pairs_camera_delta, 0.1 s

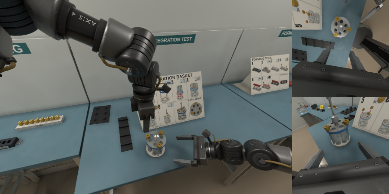R 148 241 560, -88 14 46, 31 -57 77, 110. L -6 98 465, 0 80 59, 20 58 -79, 60. Base. Camera 583, 0 -80 -59

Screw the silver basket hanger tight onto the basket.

R: position x=-1 y=+0 z=+0 rotation rx=+0.0 ry=+0.0 rz=-0.2 | L: position x=-1 y=+0 z=+0 | base forward=+0 left=+0 turn_left=+0.0
